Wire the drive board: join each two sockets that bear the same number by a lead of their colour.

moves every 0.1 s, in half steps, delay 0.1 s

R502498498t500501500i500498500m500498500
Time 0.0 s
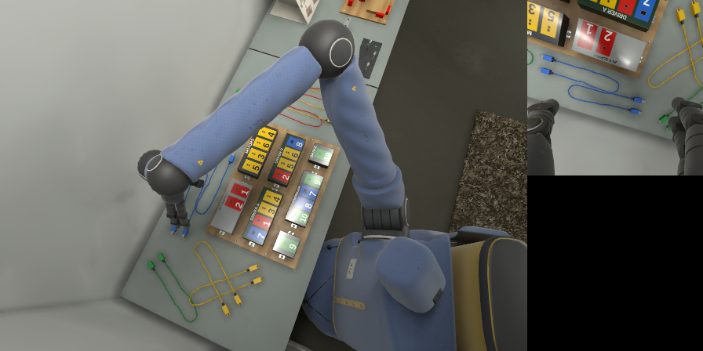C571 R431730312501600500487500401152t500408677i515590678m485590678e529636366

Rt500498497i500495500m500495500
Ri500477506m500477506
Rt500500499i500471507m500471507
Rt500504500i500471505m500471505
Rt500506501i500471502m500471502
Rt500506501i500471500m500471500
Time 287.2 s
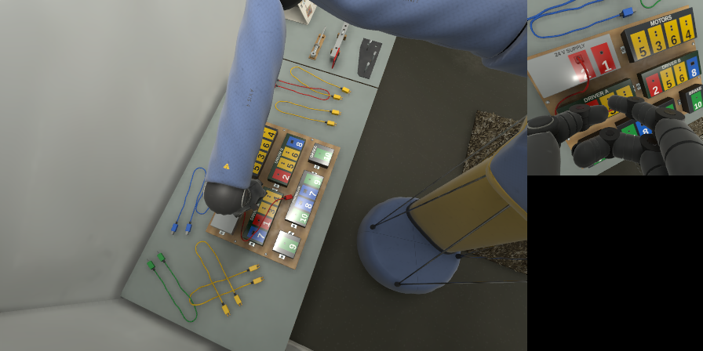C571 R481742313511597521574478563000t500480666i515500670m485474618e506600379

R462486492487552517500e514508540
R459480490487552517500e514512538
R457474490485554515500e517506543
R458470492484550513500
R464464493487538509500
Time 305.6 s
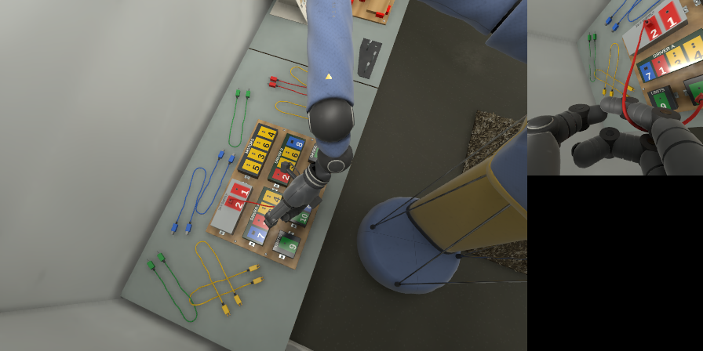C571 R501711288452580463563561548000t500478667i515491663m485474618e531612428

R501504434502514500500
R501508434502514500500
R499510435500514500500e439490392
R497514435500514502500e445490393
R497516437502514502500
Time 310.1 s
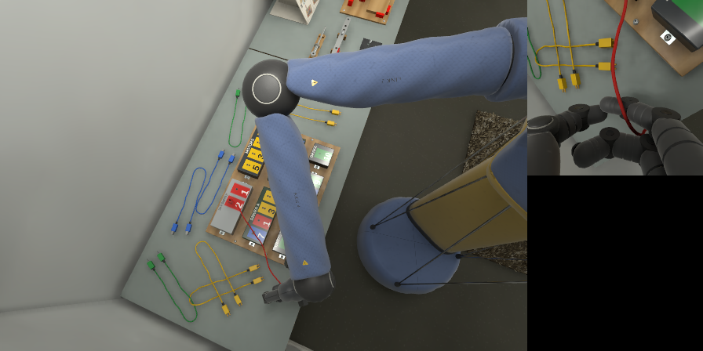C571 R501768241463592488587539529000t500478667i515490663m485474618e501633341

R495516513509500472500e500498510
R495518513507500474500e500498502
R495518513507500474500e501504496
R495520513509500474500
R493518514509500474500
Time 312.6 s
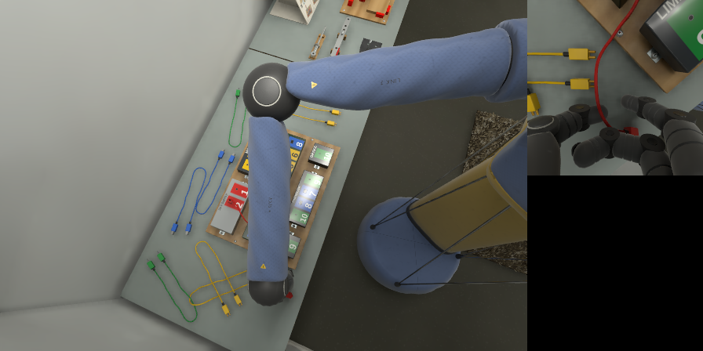C571 R499777247500600500595500532000t500479667i515518677m485474618e501634340

Rt500487505i500506501
Rt500486504i500506500
Rt500486503i500506500
Rt500486503i500506500
Rt500486502i500507500
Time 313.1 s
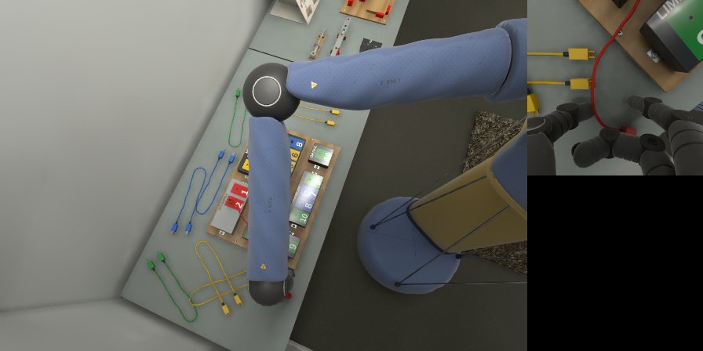C571 R499777247500600500595500532019t500459673i515526678m485474618e501634340

Rt500485502i500507501
Rt500486501i500507500
Rt500488501i500506500
Rt500489501
Rt500490500i500502500
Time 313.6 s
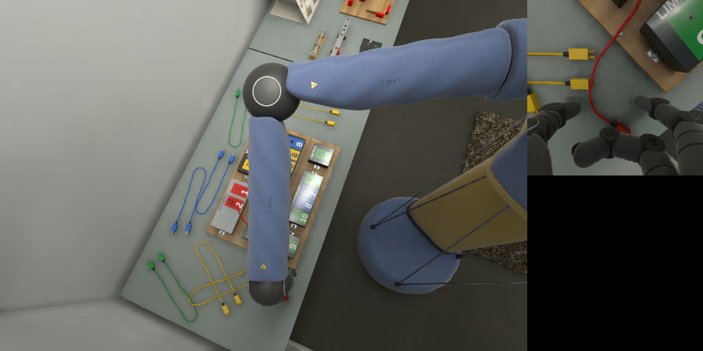C571 R499777247500600500595500532044t500438676i515536678m485474618e501634340

Rt500490500
R502494500t500490500
R502480500t500491500
R504462499
R504440499
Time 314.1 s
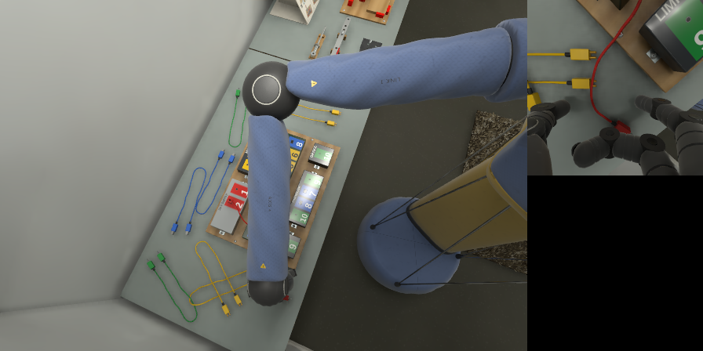C571 R498775247500600500595500532060t500423676i515537678m485474618e501634341

R504426501t500499500
R502422500e496462509
R504426499e496458511
R504442499
R502456500
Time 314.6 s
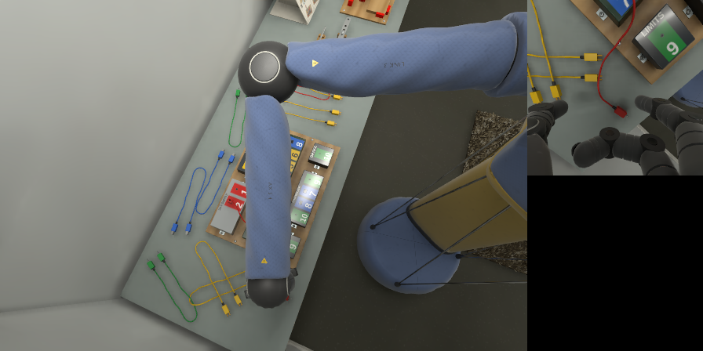C571 R499757247499600500595501532062t500421676i515537678m485474618e500624345

R502476498
R504490499
hold
hold
Rt500495498i500495501
Rt500503501i500496502
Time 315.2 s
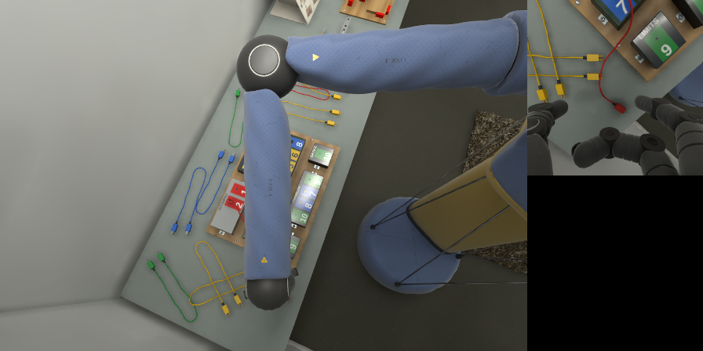C571 R499753247500600500595500532062t500421676i515537678m485474618e499621345

Rt500512504
Rt500512504i500495501
Rt500512504i500493500
Rt500512503i500493499
Rt500512503i500493499
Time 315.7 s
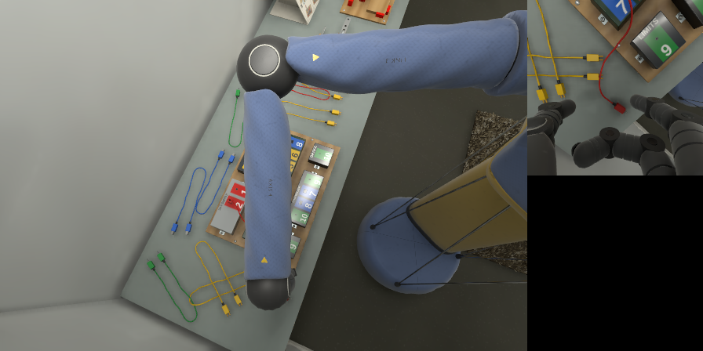C571 R499753247500600500595500532047t500432680i515529680m485474618e499621345

Ri500493499
Ri500493499
Rt500502500i500494499
hold
Rt500502500
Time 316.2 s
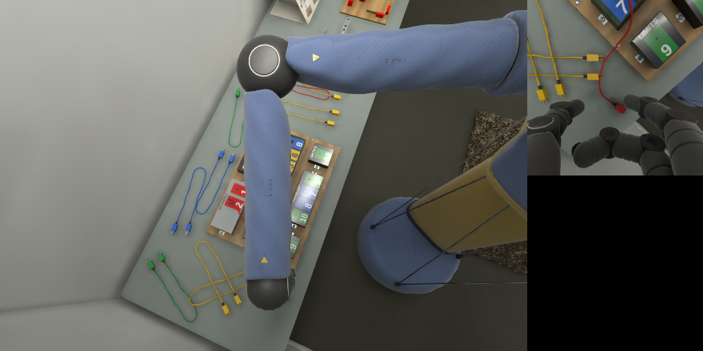C571 R499753247500600500595500532031t500443683i515520678m485474618e499621345

Rt500494498
Rt500494498
Rt500506500
Rt500510501
hold
Rt500504500
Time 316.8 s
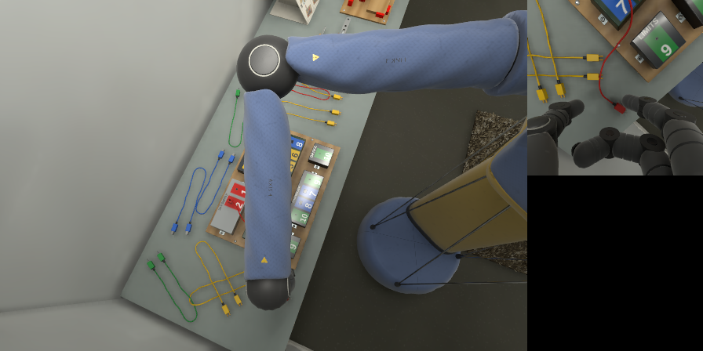C571 R499753247500600500595500532028t500446682i515519678m485474618e499621345

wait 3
Rt500501500
hold
hold
Rt500494499
Rt500496499
Rt500501500
hold
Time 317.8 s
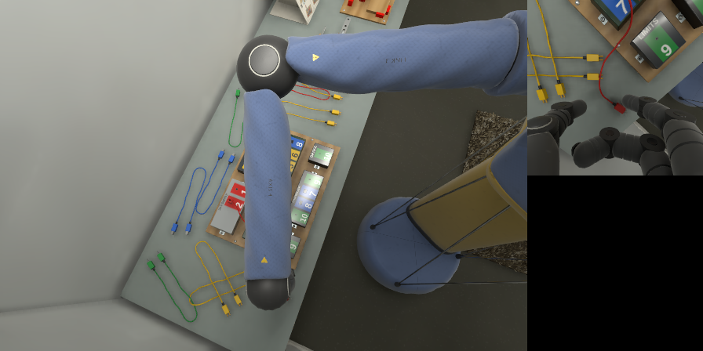C571 R499753247500600500595500532027t500447681i515519678m485474618e499621345

Rt500505500
hold
hold
Rt500501500
Rt500501500
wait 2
Rt500494499
Rt500497499
Rt500502500
